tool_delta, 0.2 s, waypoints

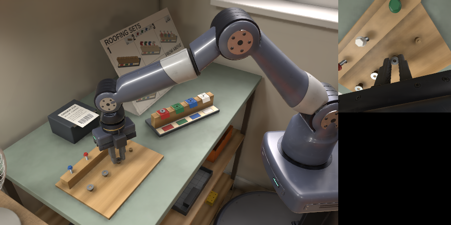R -145 638 604, 0 100 0, 83 0 55, 17. Base. Camera 672, 1 61 79, 100 -1 0

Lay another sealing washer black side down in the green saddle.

R501506472500500500496
